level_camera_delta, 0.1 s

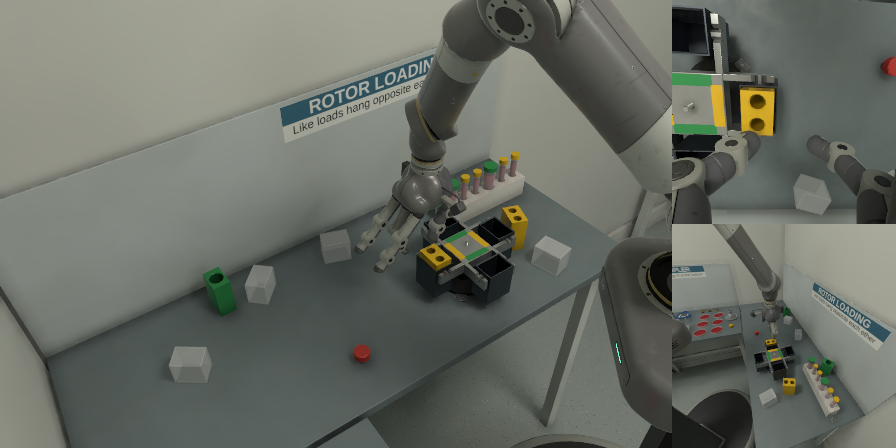R 117 813 888, -5 100 -1, -85 -5 -52, 46, tips 0 -36 176, 30 117 163, 0 34 178, -30 123 159. Base. Camera 980, -4 65 76, 100 6 0

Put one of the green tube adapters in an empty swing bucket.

R439498498505499502501t500500500i500507494m500500500r500501499 B500500500
